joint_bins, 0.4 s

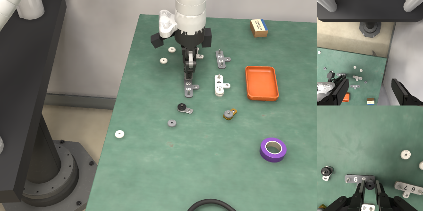R joints 40 55 63 71 -47 80 -162, 626 -205 48, 0 0 -100, 0 100 0, 21. L joints 39 31 0 41 0 108 141, 460 1 323, 0 0 -100, 0 100 0, 85. Camera 543 -953 730, 0 67 -74, 100 -3 -3

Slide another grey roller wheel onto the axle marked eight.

128 130 127 130 127 125 129 35 128 128 128 128 128 128 128 255
